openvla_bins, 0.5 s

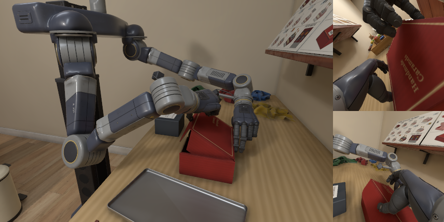R 119 5 616, 16 52 84, 83 -53 18, 66, tips 20 5 124, 24 85 125, 6 86 125, -10 41 66, -21 39 60. L 238 115 621, -6 99 10, 25 -8 97, 63, tips 15 -8 124, 23 -86 126, 7 -86 125, -10 -40 66, -21 -39 59. Base. Camera 378, -1 -94 -34

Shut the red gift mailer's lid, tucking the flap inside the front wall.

126 149 136 118 138 101 137 123 131 128 128 128 128 128 128 128 128 128 128 128 128 128 128 128 128 128 129 128 167 128 128 128 129 128 127 128 128 128 128 128 128 128 128 128 128 128 128
